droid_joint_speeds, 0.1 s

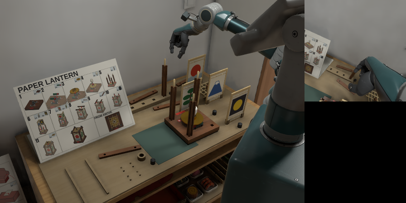R joints 71 82 -58 76 87 -63 23, 556 -544 310, 12 27 -96, 91 -42 0, 22, tips 15 21 125, 15 72 125, 6 43 74, -10 40 66, -21 39 59. Torso joints 696. Base. Camera 28 486 881, 43 -69 -58, -85 -53 0

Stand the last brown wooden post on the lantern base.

[0.34, -0.73, 0.12, -1.40, -0.14, -0.17, -0.84, 0.78, 0.000, 0.000, 0.000, 0.000, 0.000, 0.000, 0.000, 0.000, 0.000, 0.000, 0.000, 0.000, 0.000, 0.000, 0.000, 0.000, 0.000, 0.000, 0.00]
